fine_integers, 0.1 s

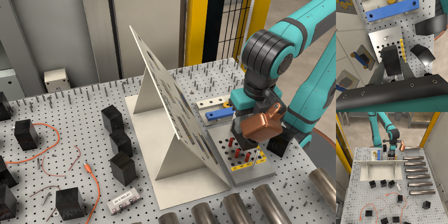R 390 44 115, 0 0 -100, -96 28 0, 42. Base. Camera 857 377 726, -38 -58 -72, -83 55 0
38997,4447,11504,-18906,25074,17,4168,0,0,0

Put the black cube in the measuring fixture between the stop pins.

38992,4475,10514,-18908,25073,17,3165,4,-8,-1
